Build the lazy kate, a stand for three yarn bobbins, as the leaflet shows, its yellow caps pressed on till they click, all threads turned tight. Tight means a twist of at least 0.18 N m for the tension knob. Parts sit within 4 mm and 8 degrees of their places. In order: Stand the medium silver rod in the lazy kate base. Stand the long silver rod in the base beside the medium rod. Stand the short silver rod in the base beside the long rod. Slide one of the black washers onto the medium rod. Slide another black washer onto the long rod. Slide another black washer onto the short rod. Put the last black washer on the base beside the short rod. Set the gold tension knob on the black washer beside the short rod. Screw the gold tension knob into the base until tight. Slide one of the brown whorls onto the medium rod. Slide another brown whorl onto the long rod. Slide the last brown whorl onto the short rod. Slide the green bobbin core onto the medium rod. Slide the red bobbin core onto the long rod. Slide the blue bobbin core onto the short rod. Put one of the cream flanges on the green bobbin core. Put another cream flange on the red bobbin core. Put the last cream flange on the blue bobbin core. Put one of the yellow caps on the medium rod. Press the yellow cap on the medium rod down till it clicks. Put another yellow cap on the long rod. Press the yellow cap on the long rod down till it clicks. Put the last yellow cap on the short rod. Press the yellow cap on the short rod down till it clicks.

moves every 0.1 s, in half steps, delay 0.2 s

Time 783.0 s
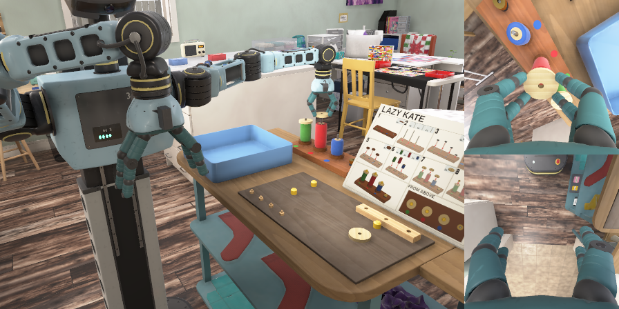C522 R472566391500600500585500553112t519434631i519566631m481566631r481434631e397524403 L586603603500600499401500510041t518527631i519471631m481473631r481525631e514551576

hold
hold
L497508500
L496516499
L496522499
L496524499
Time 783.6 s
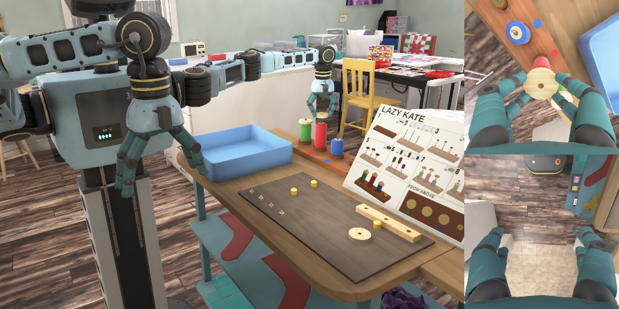C522 R472566391500600500585500553112t519434631i519566631m481566631r481434631e397524403 L586604603500600500401500510041t518527631i519471631m481473631r481525631e514551576

L497526500
L497526500t500497499i500504499m500505499r500496499
L497518500t500499500i500501500m500502500r500499500
Lt500501500i500499500m500499500r500501500
Lt500503500i500497500m500497500r500503500
